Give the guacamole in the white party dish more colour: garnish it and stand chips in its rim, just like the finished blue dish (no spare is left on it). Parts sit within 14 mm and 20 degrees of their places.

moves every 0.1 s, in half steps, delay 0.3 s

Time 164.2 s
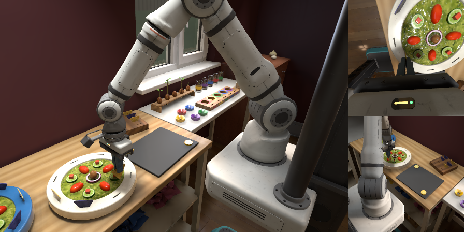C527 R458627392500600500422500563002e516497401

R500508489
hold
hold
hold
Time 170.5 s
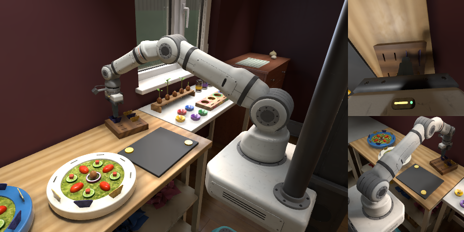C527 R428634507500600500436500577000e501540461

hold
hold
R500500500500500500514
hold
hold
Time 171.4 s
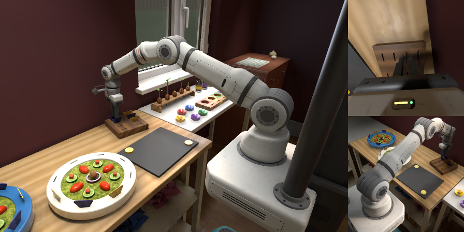C527 R428634507500600500436500577014e501540461

R504514501500502500500
R506524503
R503528503
R501524501
R500516500
R500508500
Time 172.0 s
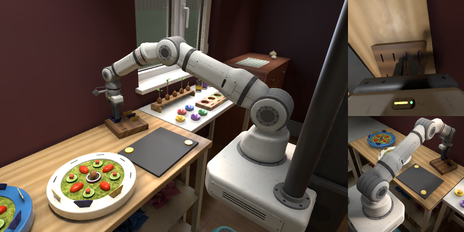C527 R429637507500600500437500577014e500542461

hold
hold
hold
R501500499
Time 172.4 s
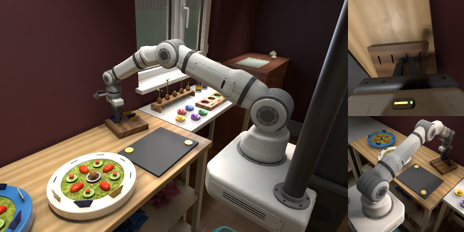C527 R429640507500600500437500577014e500543462

hold
hold
R501498499
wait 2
R500500500500500500492
hold
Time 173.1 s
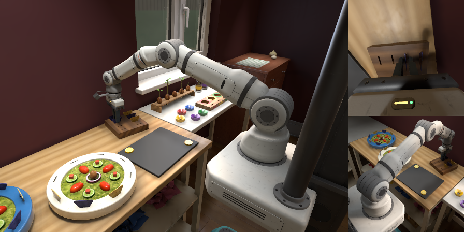C527 R429640507500600500437500577014e500543462

hold
hold
R501498499
R501488499
R500474500
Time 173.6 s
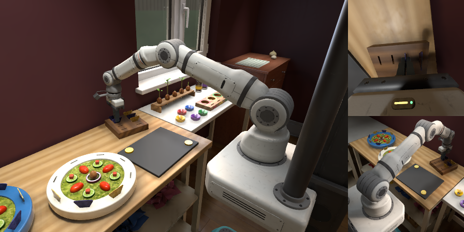C527 R429640507500600500437500577002e500543462

R500454500
R498442493500498500500
R490448459500488500500
R478462420500478500500
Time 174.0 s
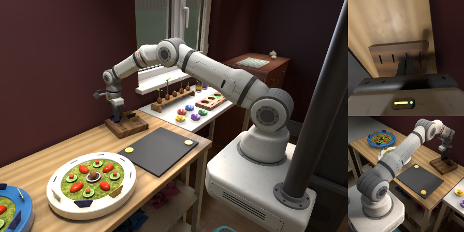C527 R429637507500600500437500577002e501540461

R473478393500472500500
R473488387500470500500
R472494386500470500500
R469498386500470500500
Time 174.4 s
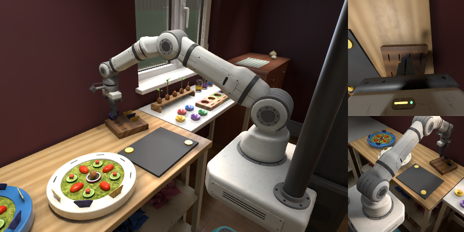C527 R426628496500600500429500570002e500531453

R470500384500470500500
R472498386499470501500
R472498386497470500500
R472500386499470499500
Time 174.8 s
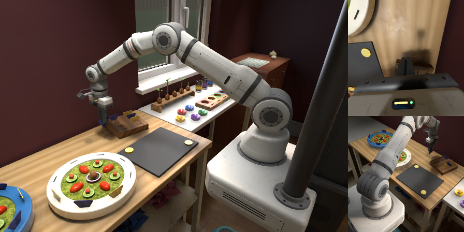C527 R420627475500600501417500556002e498527443

R470500387500472500500
R472498386500472500500
R472498386500470500500
R472500386500470500500
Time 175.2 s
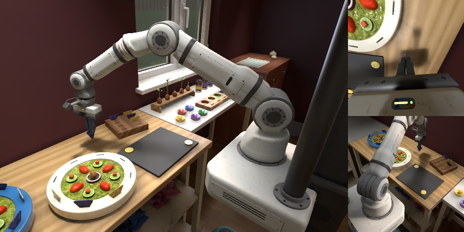C527 R414627448500600500406500534002e494526428

R470502387499470501500
R470500387499470501500
R473502396499472501500
R476506407500476500500
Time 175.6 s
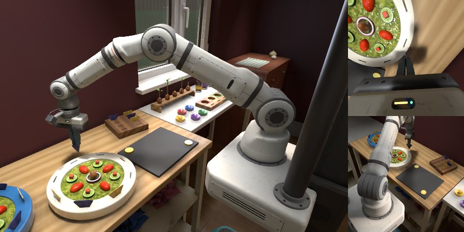C527 R407626425500600501401500513002e491529416

R481508425499482499500
R485510444499486499500
R491510466499490501500
R496508482499494501500
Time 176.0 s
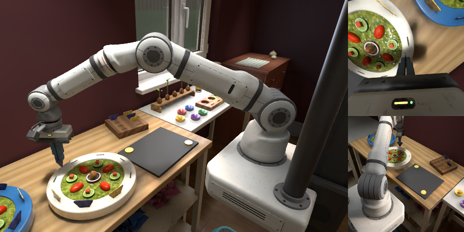C527 R403627406500600501400500496002e488533408

R498504493
hold
hold
hold
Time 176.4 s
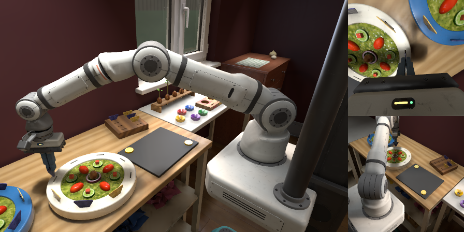C527 R400629397500600500401500488002e487538403

hold
R503504503
R503508506
R503508506
R501508501
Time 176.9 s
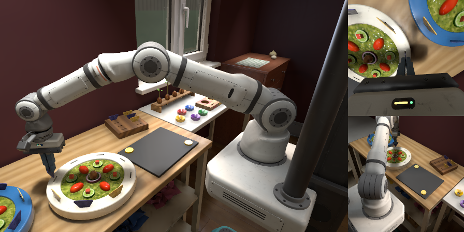C527 R400629397500600500401500488002e487538403

R500508500
R500510500
hold
hold
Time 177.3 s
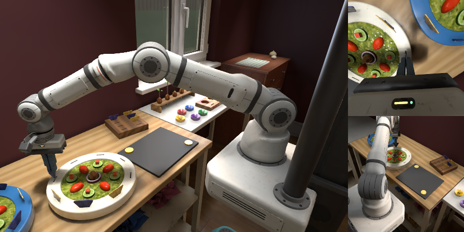C527 R401631398500600500401500488002e487538404

R501500499
hold
R500500500
hold
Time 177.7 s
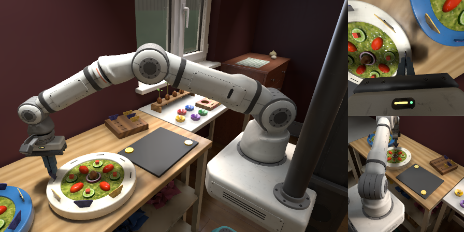C527 R401632398500600500401500488002e486539404

R500502500
R500506500
R500512500
R500518500
R501518499
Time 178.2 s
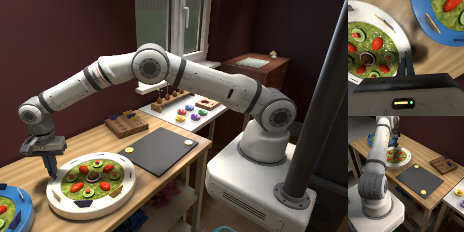C527 R401633398500600500401500488002e486539404

R501514499
R503508500
R501504501
hold
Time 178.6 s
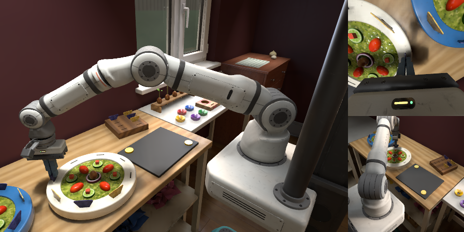C527 R401636398500600500401500488002e486541404

hold
R500500500500500500512
hold
hold
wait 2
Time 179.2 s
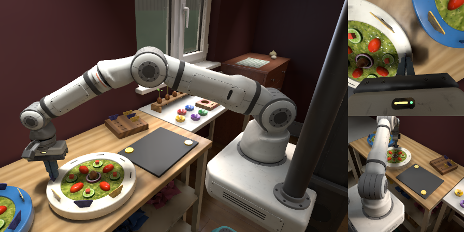C527 R401637398500600499401500488002e485541404

hold
R500492500
R500474500
R500466500
R500476500
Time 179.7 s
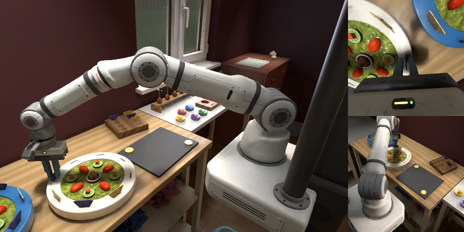C527 R401637398500600500401500488014e485541404

hold
hold
hold
R501498501500500500486
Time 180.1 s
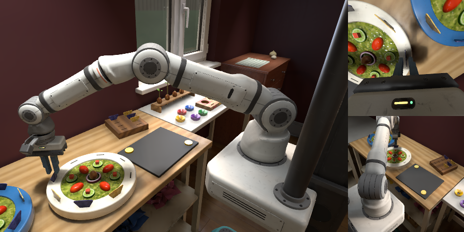C527 R401632398500600500401500488014e486539404

R506492514500504500500
R512484531501508501500
R521484553501514501500
R526486573500518500500
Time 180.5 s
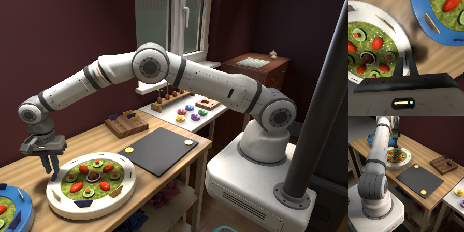C527 R401632399500600500401500489007e487538404

R532494590499522499500
R537496603500524500500
R538498607501524499500
R540498608501524499500
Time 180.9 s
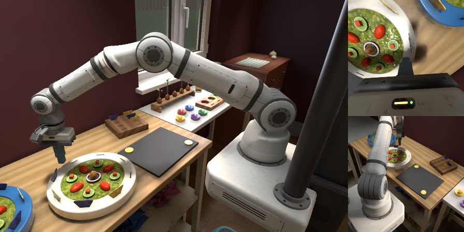C527 R405629410500600500400500499000e489532409

R538502607500526500500
R540502606500526500500
R540500606500524500500
R538500607501524499500
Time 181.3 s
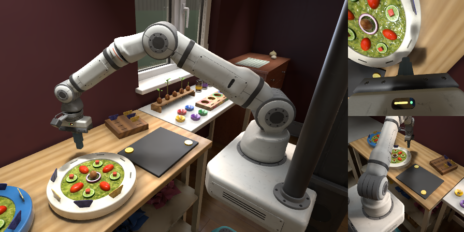C527 R414629435500600500402500519000e494524423

R538502607501526499500
R538502607500526500500
R538502607500524500500
R540500608500524500500
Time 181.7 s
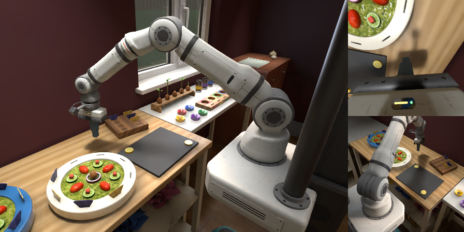C527 R422630458500600500407500536000e498522435

R538500607501526499500
R538502607503526500500
R538502607501524501500
R538502607500524500500
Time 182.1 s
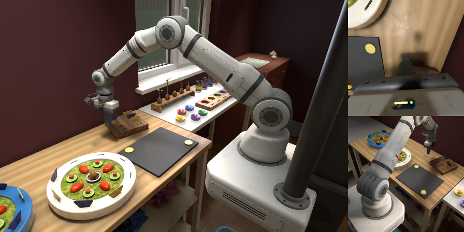C527 R430630480500600499415500553000e502523447

R538504607500524500500
R537506603501524499500
R534508591501522499500
R528510575500518500500
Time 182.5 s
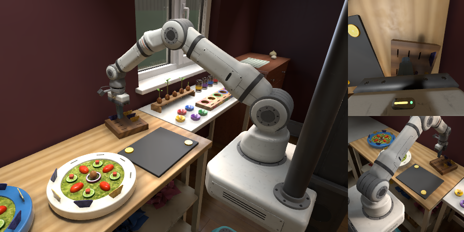C527 R438631503500600500426500567000e506527459

R519512549500512500500
R510512530500508500500
R504508513
hold
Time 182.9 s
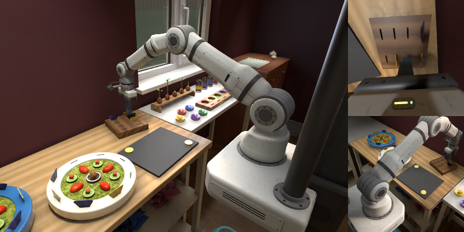C527 R444633519500600499435500576000e509532467

hold
hold
hold
R500500500500500500514
hold
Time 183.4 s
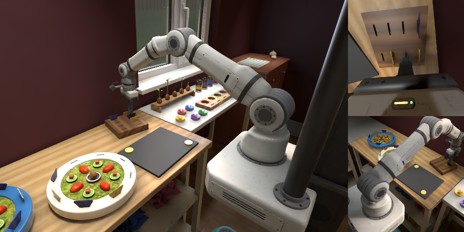C527 R445634520500600499436500577000e509534468

hold
R501498499
hold
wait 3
R500502500
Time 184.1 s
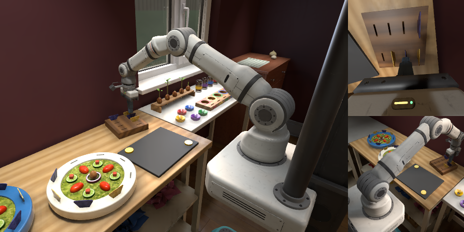C527 R445634520500600499436500577004e509533468

R501510501501498501500
R503520500501496501500
R503526500
R500526500
